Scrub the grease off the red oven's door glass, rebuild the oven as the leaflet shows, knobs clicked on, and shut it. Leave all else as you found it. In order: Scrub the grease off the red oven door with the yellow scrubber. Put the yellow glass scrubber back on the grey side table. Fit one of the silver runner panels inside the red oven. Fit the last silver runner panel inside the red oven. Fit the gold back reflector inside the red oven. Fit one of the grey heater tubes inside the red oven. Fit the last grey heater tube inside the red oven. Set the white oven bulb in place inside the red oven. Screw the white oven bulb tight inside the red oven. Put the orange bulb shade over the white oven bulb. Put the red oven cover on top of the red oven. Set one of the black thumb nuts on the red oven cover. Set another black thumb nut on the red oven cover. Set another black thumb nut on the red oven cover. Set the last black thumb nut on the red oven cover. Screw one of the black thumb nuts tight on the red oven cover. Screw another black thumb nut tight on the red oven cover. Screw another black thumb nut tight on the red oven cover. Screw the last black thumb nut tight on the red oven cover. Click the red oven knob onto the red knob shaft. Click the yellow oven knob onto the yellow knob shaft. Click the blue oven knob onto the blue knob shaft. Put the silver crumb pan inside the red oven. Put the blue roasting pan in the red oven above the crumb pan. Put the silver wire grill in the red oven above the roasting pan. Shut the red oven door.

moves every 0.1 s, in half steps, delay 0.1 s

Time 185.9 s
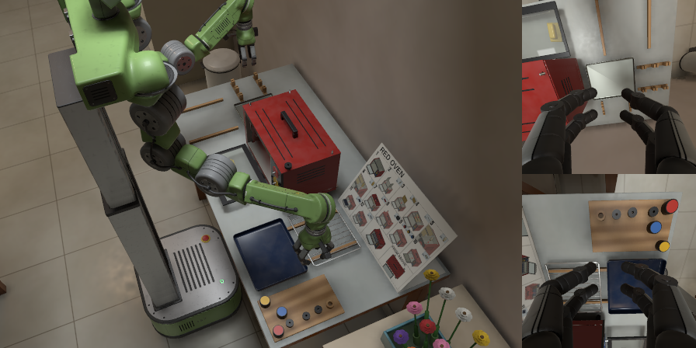C551 R529817419498600501409499458035t519475647i518525646m482525646r482475647e460751450 L478776621501600500480500598034t519525646i518475647m482475646r482525646e419740578

R501582410498452498500
R502586426498454498500
R502574457500464498500
R500556482498476498500
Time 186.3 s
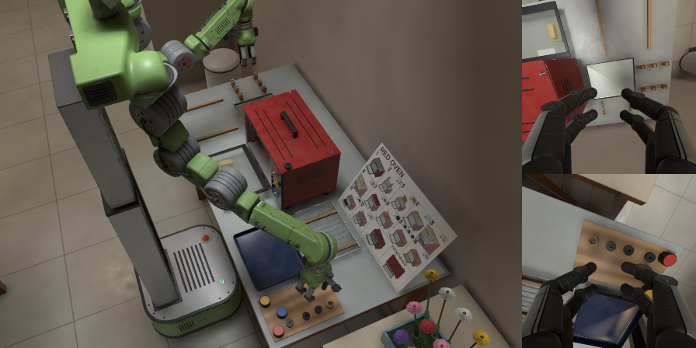C551 R530835400498600501428499430035t519475647i518525646m482525646r482475647e467753440 L478776621501600500480500598034t519525646i518475647m482475646r482525646e419740578

R499532496497486496500
R498516502
R498506502500498498500
R498502502500498500500
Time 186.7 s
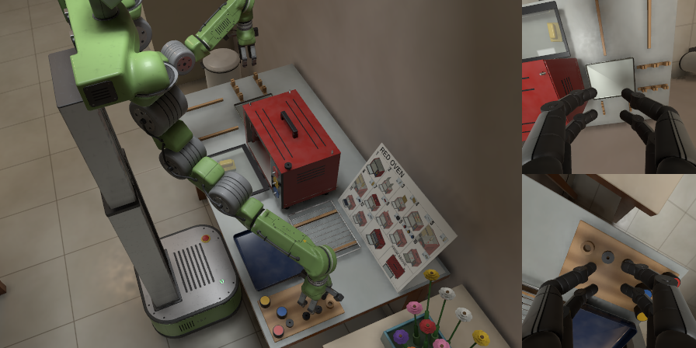C551 R530843397499600500438500422035t519475647i518525646m482525646r482475647e470754437 L479776621500600500480500598034t519525646i518475647m482475646r482525646e419740578

hold
hold
hold
hold
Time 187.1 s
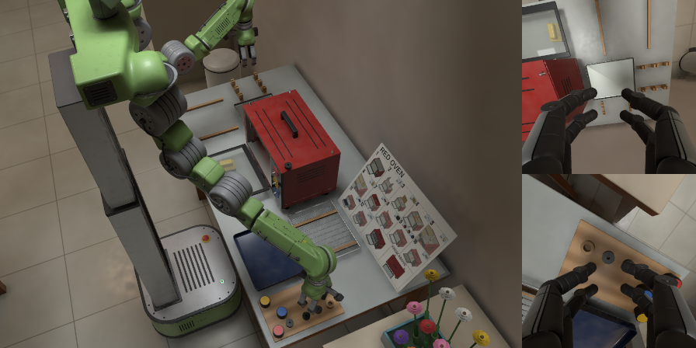C551 R530844397499600500438500421035t519475647i518525646m482525646r482475647e470754437 L478776621500600500480500598034t519525646i518475647m482475646r482525646e419740578

R498510502498510498500
R499526504498520498500
R499540504500524498500
R501548504500522498500
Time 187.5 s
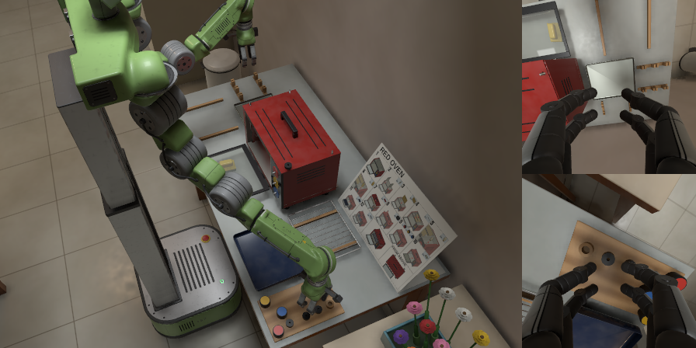C551 R530847398500600500433499426035t519475647i518525646m482525646r482475647e470755437 L478776621500600500480500598034t519525646i518475647m482475646r482525646e419740578

R498544502
R498532502500504498500
R498514500
R498502500
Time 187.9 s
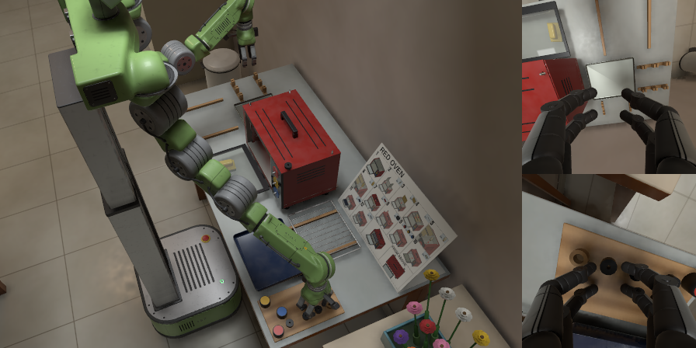C551 R531856398500600500426500433035t519475647i518525646m482525646r482475647e473756435 L479776621500600500480500598034t519525646i518475647m482475646r482525646e419740578

hold
hold
R496498501500502500500t500503500i500498500m500498500r500503500
Rt500505500i500492500m500492500r500505500
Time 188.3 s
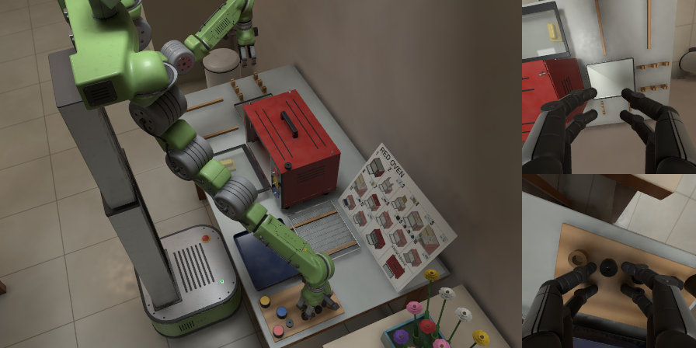C551 R531856398501600500426500433034t519475647i518525646m482525646r482475647e474756435 L478776621501600500480500598034t519525646i518475647m482475646r482525646e419740578

Rt500505500i500490500m500490500r500505500
R496498501500498500500t500505500i500495500m500496500r500505500
Rt500505500i500496500m500496500r500505500
Rt500501500i500498500m500499500r500501500
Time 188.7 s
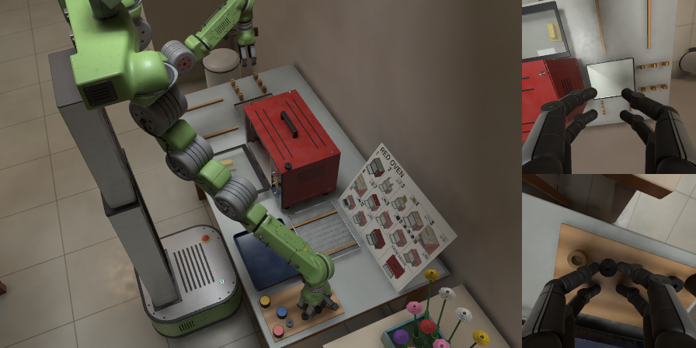C551 R530857398501600500425500433022t519480647i518518647m482517646r482480647e473756435 L479776621500600500480500598034t519525646i518475647m482475646r482525646e419740578

Rt500504498i500491497m500493498r500506498
Rt500508496i500485494m500488495r500512495
Rt500512495i500482493m500485494r500515494
R498494500m500490496
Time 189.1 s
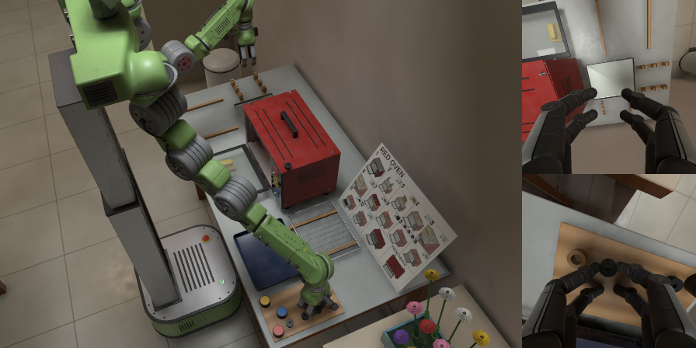C551 R530857398500600500426500433020t519481646i518517646m482511644r482487645e473756435 L478776621500600500480500598034t519525646i518475647m482475646r482525646e419740578

R498476502t500512496m500494498
R499456504
R498438513500496500500
R497428527500490500500
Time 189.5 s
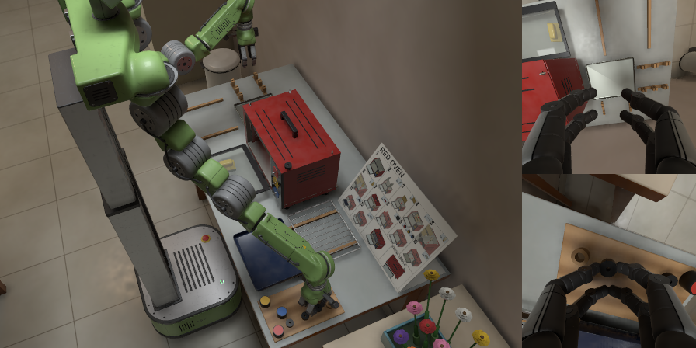C551 R530852398501600500426500433019t519482646i518517646m482505642r482493643e471756437 L479776621500600500480500598034t519525646i518475647m482475646r482525646e419740578

R496422554500482500500
R495418580500474502500
R494418595500468502500
R493416599500466500500
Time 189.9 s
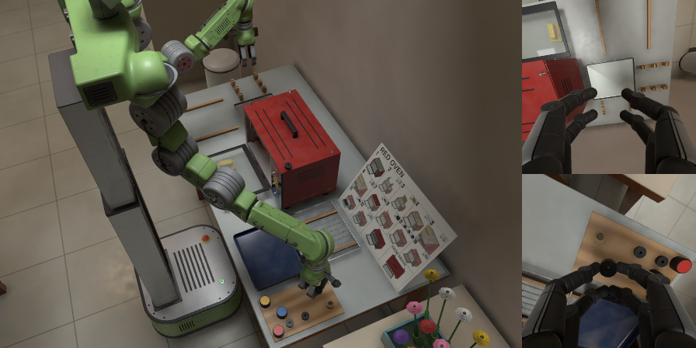C551 R530836409501600499434500424019t519482646i518517646m482505642r482493643e464756445 L478776621500600500480500598034t519525646i518475647m482475646r482525646e420740578

R493416601502464502500
R493416601502464502500
R493416601502466502500
R493418601502466502500
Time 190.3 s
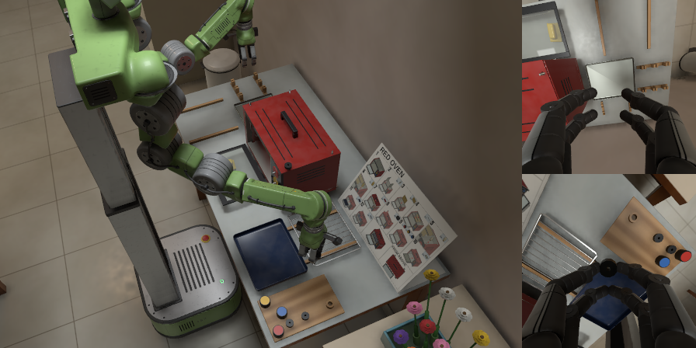C551 R529819429501600499456500410019t519482646i518517646m482505642r482493643e456753456 L478776621500600500480500598034t519525646i518475647m482475646r482525646e420740578

R493422601500464502500
R492424605500464502500e493482528
R491430610502464502500e497492527
R489436612502464502500e501492526
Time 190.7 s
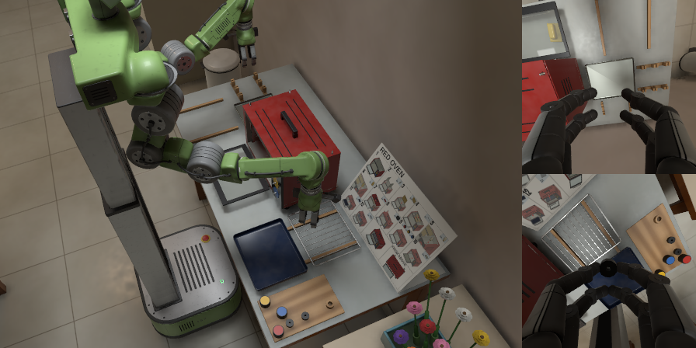C551 R528802451501600499480499402019t519482646i518517646m482505642r482493643e451748462 L478776621500600500480500598034t519525646i518475647m482475646r482525646e420740578

R488444614502464502500e505490527
R485450619502464502500e508486529
R483458623500466502500e510486531
R482466626500466502500e513490534
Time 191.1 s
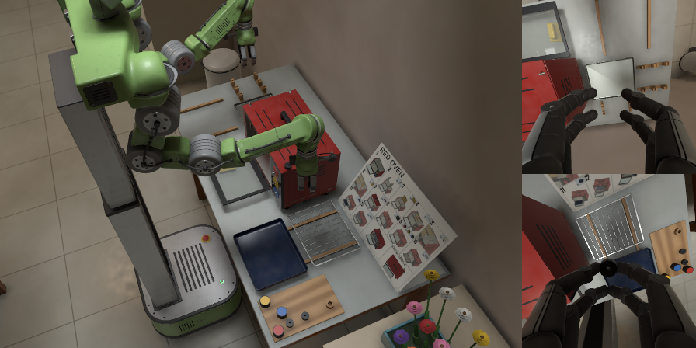C551 R526789475501600500506500400019t519482646i518517646m482505642r482493643e451746468 L478776621500600500480500598034t519525646i518475647m482475646r482525646e420740578

R479472624502464502500
R475476623502464502500
R467478621502464500500
R456484619502464500500
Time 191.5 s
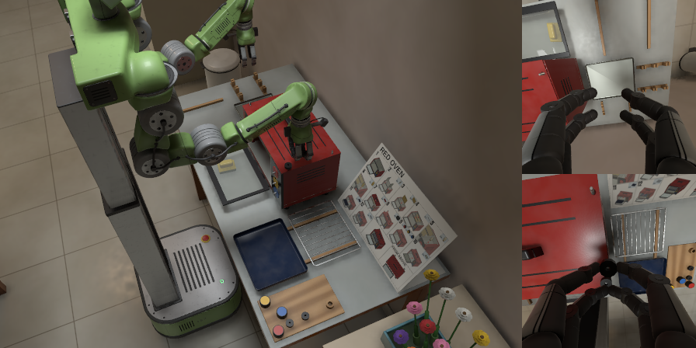C551 R523783502500600499531499405019t519482646i518517646m482505642r482493643e453743476 L478776621500600500480500598034t519525646i518475647m482475646r482525646e420740578

R445490615502464500500
R436492612502464500500
R427498606502464502500
R420502601502466502500
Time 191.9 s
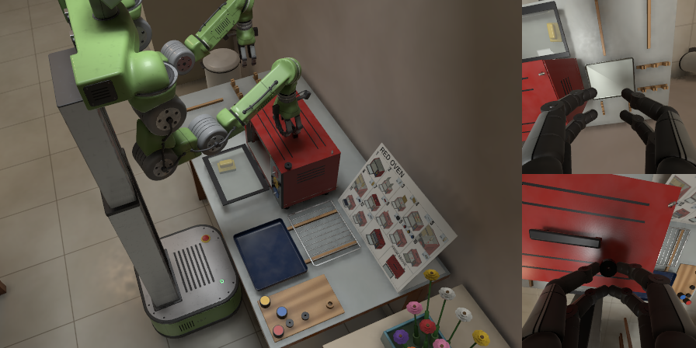C551 R512781527501600499555499416019t519482646i518517646m482505642r482493643e452741484 L478776621500600500480500598034t519525646i518475647m482475646r482525646e419740578

R415508596502466502500
R414508592502466500500
R415512594502464500500
R418514593502466502500e487500547
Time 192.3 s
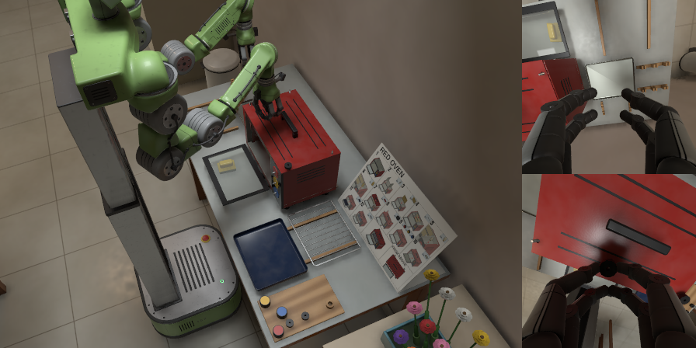C551 R495782549501600500574499433019t519482646i518517646m482505642r482493643e448741491 L478776621500600500480500598034t519525646i518475647m482475646r482525646e420740578

R426520592502468502500e489494549
R439524583502470502500
R457524563502478500500
R477518541502486500500
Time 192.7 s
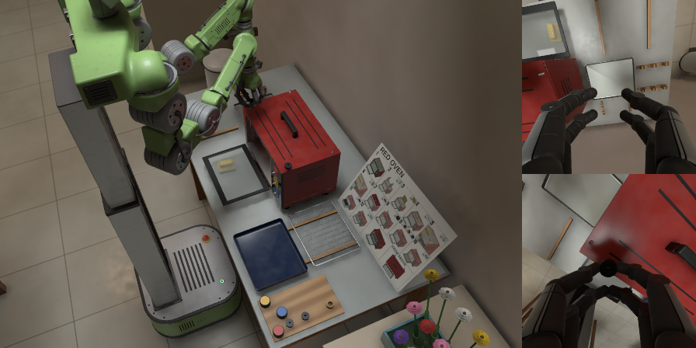C551 R480786569500600500588499453019t519482646i518517646m482505642r482493643e446741502 L478776621500600500480500598034t519525646i518475647m482475646r482525646e420740578

R491510518
R498502502502498502500
R499498496
hold
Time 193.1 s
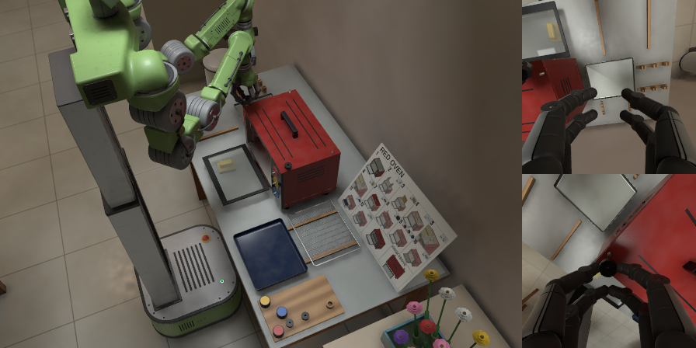C551 R477789575500600500591500459019t519482646i518517646m482505642r482493643e445741506 L478776621501600500480500598034t519525646i518475647m482475646r482525646e419740578

hold
hold
R501500496
hold
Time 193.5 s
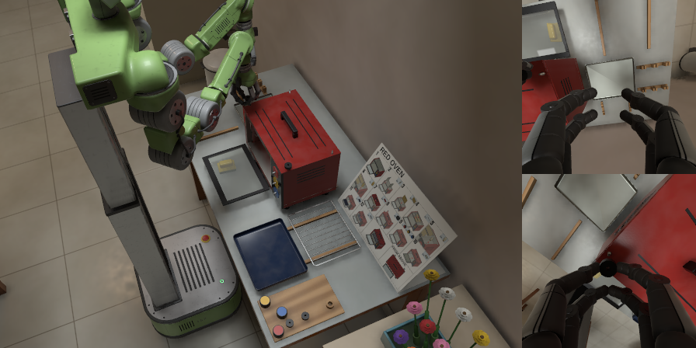C551 R477789575500600500591500459019t519482646i518517646m482505642r482493643e445741505 L478776621501600500480500598034t519525646i518475647m482475646r482525646e419740578

hold
hold
hold
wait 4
R500500498
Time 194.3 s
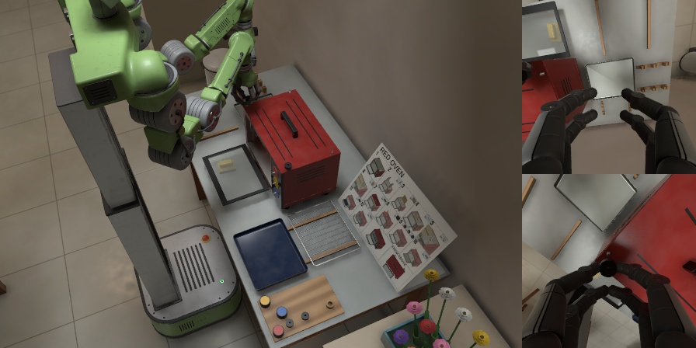C551 R477789574500600500591500459019t519482646i518517646m482505642r482493643e446741505 L478776621501600500480500598034t519525646i518475647m482475646r482525646e419740578

R500504500
R502506502
R503508504
R503508506
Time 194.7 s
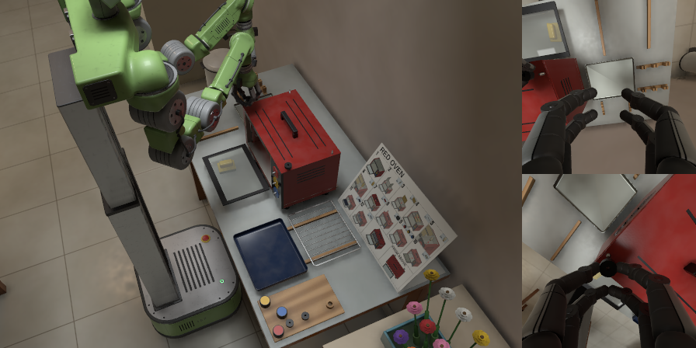C551 R478790575500600500591500459019t519482646i518517646m482505642r482493643e446742506 L478776621501600500480500598034t519525646i518475647m482475646r482525646e419740578

R501508506
R501506504
R500508500
R500508498
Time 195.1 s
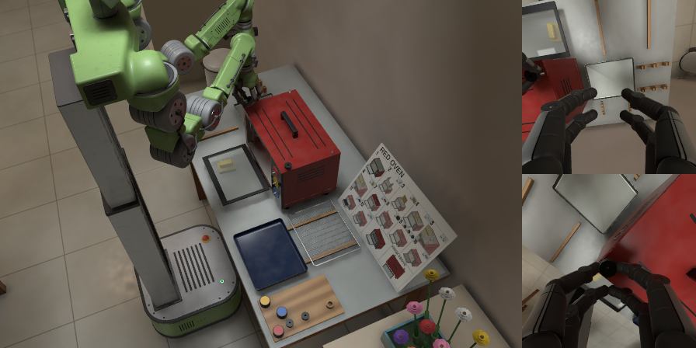C551 R478792577500600500591500459019t519482646i518517646m482505642r482493643e446742507 L478776621501600500480500598034t519525646i518475647m482475646r482525646e419740578

R500508498
R500510498
R500510498
R500510498
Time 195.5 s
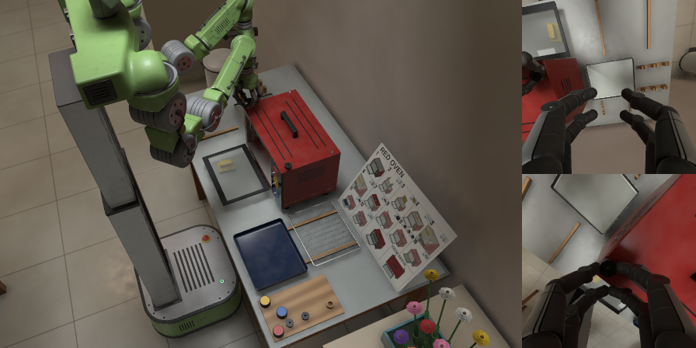C551 R478794577500600500591500459019t519482646i518517646m482505642r482493643e446743507 L478776621501600500480500598034t519525646i518475647m482475646r482525646e419740578

R499508496
R499506496
hold
hold
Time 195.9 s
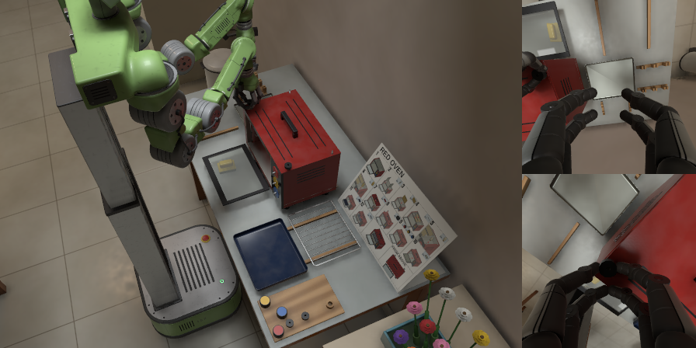C551 R479796577500600501591500459019t519482646i518517646m482505642r482493643e446744507 L478776621501600500480500598034t519525646i518475647m482475646r482525646e419740578

hold
Rt500510496i500486495m500496498r500504498
Rt500504499i500495499m500499500r500502500
R499500496t500499500i500501500m500501500r500499500
Rt500499500i500501500m500501500r500499500
Rt500498500i500502500m500502500r500498500
Rt500498500i500502500m500502500r500498500
Rt500495500i500505500m500507501r500493501
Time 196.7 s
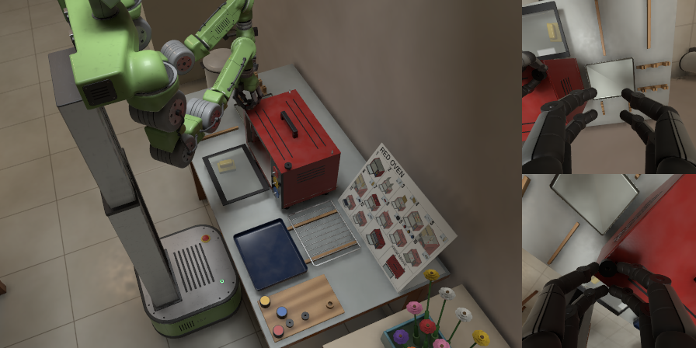C551 R479796577500600500591500459023t519479647i518518646m482507643r482491643e446744507 L478776621501600500480500598034t519525646i518475647m482475646r482525646e420740578

Rt500494500i500506500m500514502r500488502
Rt500497500i500505500m500514503r500488503
Rm500511502r500491502
Rm500507502r500494502
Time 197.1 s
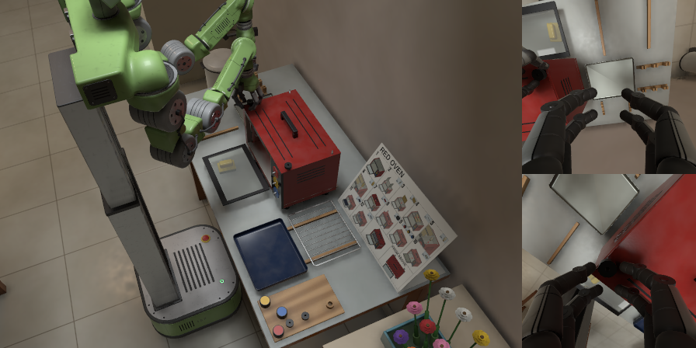C551 R479796577500600500591500459034t519474647i518524647m482518645r482481645e446744507 L478776621501600500480500598034t519525646i518475647m482475646r482525646e419740578

Ri500501500
hold
Rr500499500
R497496496
R499478496
R504458491500502500500
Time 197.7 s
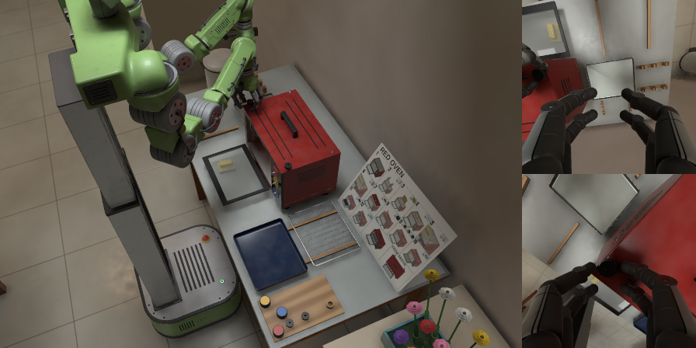C551 R479796577500600500591500459035t519474647i518525647m482525647r482475647e446744507 L478776621501600500480500598034t519525646i518475647m482475646r482525646e419740578

R526450464500516498500
R548458432500530500500
R565470408500540500500
R577478395498546500500
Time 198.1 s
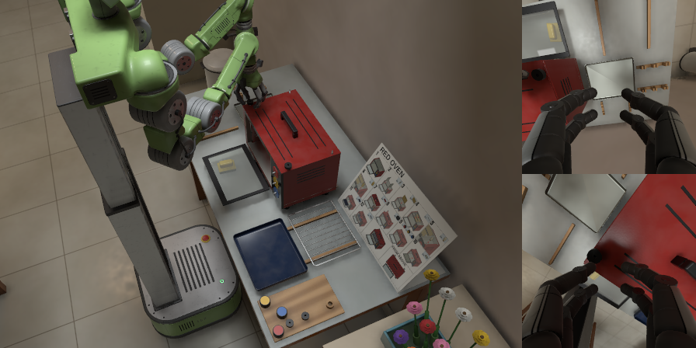C551 R484787570501600501586500449035t519474647i518525647m482525647r482475647e448741503 L478776621501600500480500598034t519525646i518475647m482475646r482525646e419740578

R582484390498550500500
R580484391498552500500
R578486391498552500500
R576488387498550498500
